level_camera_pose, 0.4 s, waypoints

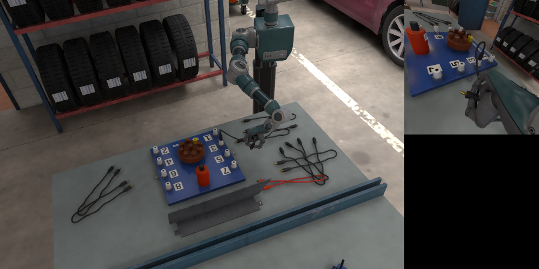R 132 1238 1212, -19 93 -31, -85 0 52, 3, tips 17 35 106, 20 60 107, 6 45 63, -10 43 56, -22 42 51. Base. Camera 1283, -6 68 73, 100 9 0
R533809553481593469415500552003t500500500i500500500m500500500r500500500l500500500 B500500500

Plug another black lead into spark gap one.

R538800562494596471422514561000t503516491i501485491r500501500l501500500
